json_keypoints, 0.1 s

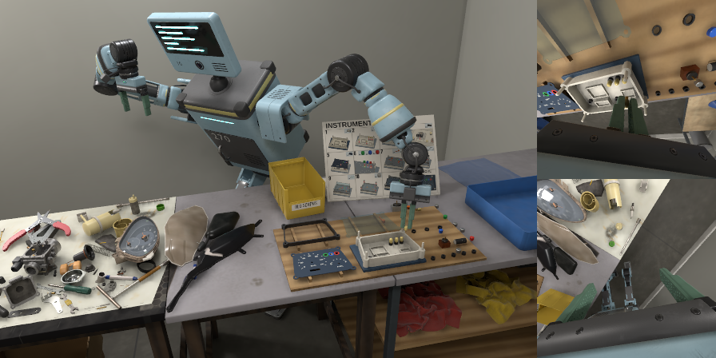R 393 -179 375, 0 0 -100, 0 -100 0, 110. L 215 763 96, 35 9 -93, -26 97 0, 8. Base. Camera 1243 1065 792, -70 -55 -46, -59 81 -7
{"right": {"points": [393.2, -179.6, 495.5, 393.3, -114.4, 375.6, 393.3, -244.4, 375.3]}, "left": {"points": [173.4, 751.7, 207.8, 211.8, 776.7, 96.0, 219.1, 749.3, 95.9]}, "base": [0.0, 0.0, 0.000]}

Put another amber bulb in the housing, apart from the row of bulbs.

{"right": {"points": [392.9, -179.2, 495.6, 393.1, -114.1, 375.7, 393.2, -244.1, 375.6]}, "left": {"points": [191.7, 746.3, 191.3, 252.6, 775.4, 91.2, 259.1, 750.8, 91.3]}}
